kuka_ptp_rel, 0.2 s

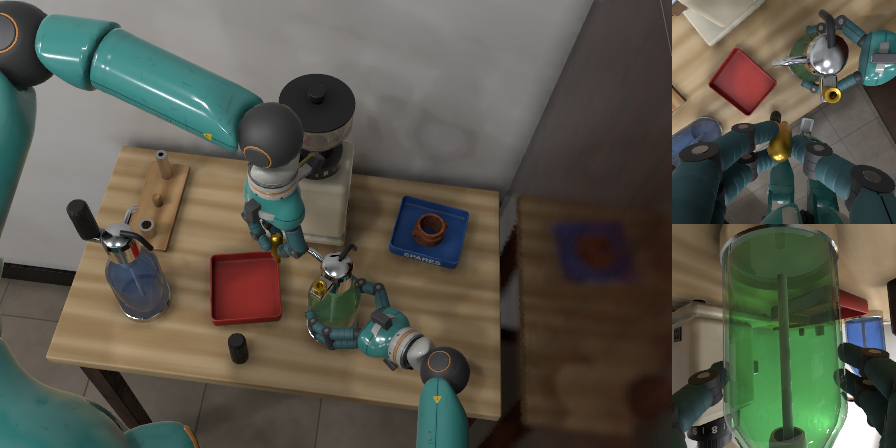R joints 63 27 -50 65 -60 55 10, 514 91 100, -10 92 -38, -99 -11 -1, 81, tips 0 -50 146, 12 49 147, -12 48 147. L joints 130 63 -99 105 -61 81 -23, 436 137 320, 0 0 -100, 8 -100 0, 6, tips 0 12 145, 12 -12 147, -12 -10 146. Torso joints 464. Base. Camera 164 -258 1142, 37 38 -85, 76 -64 4

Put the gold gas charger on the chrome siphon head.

R: PTP_REL {A1 0.07, A2 0.01, A3 -0.02, A4 0.06, A5 -0.05, A6 -0.05, A7 0.09}
R: GRIP(66.6)
L: PTP_REL {A1 1.18, A2 -5.82, A3 -0.17, A4 -4.92, A5 1.74, A6 -0.20, A7 0.72}
L: GRIP(0.0)
